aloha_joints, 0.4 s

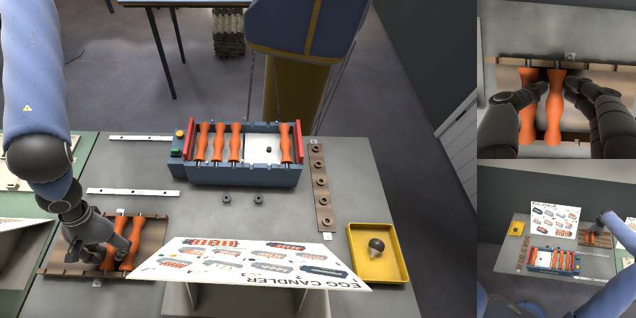R joints 100 33 -121 77 -57 8 -151, 972 -287 860, 19 6 -98, 30 -95 0, 30, tips 0 -27 176, 15 26 178, -15 26 178. Torso joints 696. Base. Camera 1013 112 1570, -52 -20 -83, -34 94 -2
[1.742, 0.576, -2.104, 1.336, -0.990, 0.138, -2.643, 0.20, 0.000, -0.027, 0.176, 0.015, 0.026, 0.178, -0.015, 0.026, 0.178, 0.696, 0.000, 0.000, 0.000]

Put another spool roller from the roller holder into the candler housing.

[1.742, 0.576, -2.104, 1.337, -0.990, 0.138, -2.643, 0.13, 0.000, -0.025, 0.176, 0.015, 0.017, 0.178, -0.015, 0.018, 0.178, 0.696, 0.000, 0.000, 0.000]
